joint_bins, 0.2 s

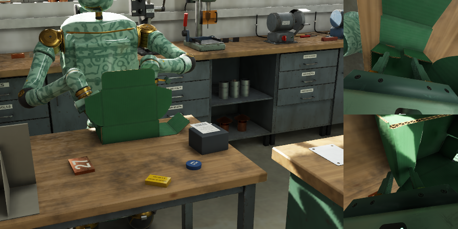R joints 47 28 -39 110 74 -100 -103, 548 -107 78, 42 37 -83, -14 93 34, 42. L joints 78 26 -70 92 113 -125 12, 529 121 83, 1 1 -100, 100 -3 1, 60. Torso joints 256. Base. Camera 2154 -380 644, -89 33 -32, 35 94 -2

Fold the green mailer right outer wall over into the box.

129 121 118 127 115 104 149 65 128 128 128 128 128 128 128 141 128 128 128 128
